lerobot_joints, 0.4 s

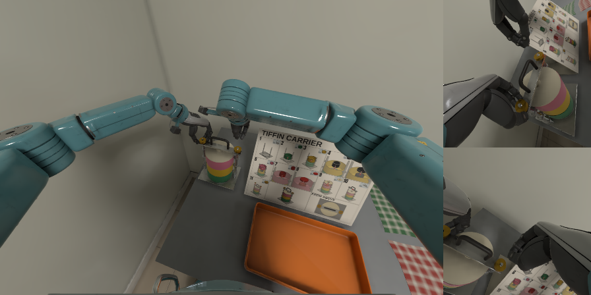R joints 89 15 -83 93 47 -105 100, 537 -63 265, 0 0 -100, 87 -49 0, 0, tips 21 43 121, 21 53 125, 5 50 123. L joints 84 29 -83 77 86 -53 -12, 581 83 209, 0 0 -100, -55 84 0, 24, tips 15 -28 124, 23 -70 126, 4 -65 126. Torso joints 346. Base. Head 0 46. Camera 136 0 623, 69 0 -72, 0 -100 0
{"right_j1.pos": 88.7, "right_j2.pos": 14.9, "right_j3.pos": -82.6, "right_j4.pos": 93.5, "right_j5.pos": 47.1, "right_j6.pos": -104.9, "right_j7.pos": 100.2, "right_grip.pos": 0, "right_thumb_x.pos": 20.7, "right_thumb_y.pos": 42.7, "right_thumb_z.pos": 121.3, "right_index_x.pos": 20.9, "right_index_y.pos": 53.2, "right_index_z.pos": 124.6, "right_middle_x.pos": 4.6, "right_middle_y.pos": 50.5, "right_middle_z.pos": 122.9, "left_j1.pos": 83.8, "left_j2.pos": 29.4, "left_j3.pos": -82.6, "left_j4.pos": 77.4, "left_j5.pos": 86.4, "left_j6.pos": -52.9, "left_j7.pos": -11.8, "left_grip.pos": 25, "left_thumb_x.pos": 15.3, "left_thumb_y.pos": -28.1, "left_thumb_z.pos": 123.8, "left_index_x.pos": 22.8, "left_index_y.pos": -70.0, "left_index_z.pos": 125.8, "left_middle_x.pos": 4.0, "left_middle_y.pos": -64.7, "left_middle_z.pos": 125.9, "t1.pos": 346.2, "forward.pos": 0.0, "left.pos": 0.0, "turn_left.pos": 0.0, "pan.pos": 0.1, "tilt.pos": 46.0}

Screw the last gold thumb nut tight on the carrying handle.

{"right_j1.pos": 93.7, "right_j2.pos": 21.7, "right_j3.pos": -88.8, "right_j4.pos": 114.0, "right_j5.pos": 53.0, "right_j6.pos": -101.9, "right_j7.pos": 104.5, "right_grip.pos": 44, "right_thumb_x.pos": 14.7, "right_thumb_y.pos": 17.7, "right_thumb_z.pos": 124.3, "right_index_x.pos": 21.0, "right_index_y.pos": 75.3, "right_index_z.pos": 125.1, "right_middle_x.pos": 4.0, "right_middle_y.pos": 76.0, "right_middle_z.pos": 124.9, "left_j1.pos": 83.8, "left_j2.pos": 29.3, "left_j3.pos": -82.6, "left_j4.pos": 77.3, "left_j5.pos": 86.5, "left_j6.pos": -53.0, "left_j7.pos": -12.0, "left_grip.pos": 47, "left_thumb_x.pos": 14.2, "left_thumb_y.pos": -18.8, "left_thumb_z.pos": 123.8, "left_index_x.pos": 21.8, "left_index_y.pos": -79.7, "left_index_z.pos": 124.8, "left_middle_x.pos": 4.9, "left_middle_y.pos": -78.7, "left_middle_z.pos": 125.1, "t1.pos": 346.4, "forward.pos": -0.1, "left.pos": 0.0, "turn_left.pos": 0.0, "pan.pos": 0.2, "tilt.pos": 46.0}
